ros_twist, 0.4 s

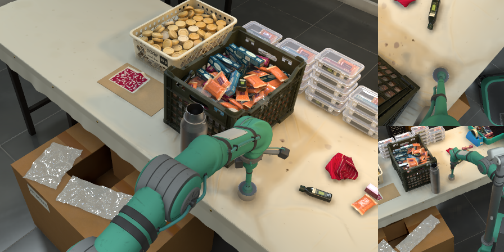R 528 599 777, 11 15 -98, 0 -99 -15, 0. Camera 271 -211 1891, 5 70 -71, 100 -4 4

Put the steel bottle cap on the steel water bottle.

twist: {linear: {x: 0.001, y: 0.000, z: 0.075}, angular: {x: 0.00, y: 0.00, z: 0.00}}
gripper: {position: 0.000}
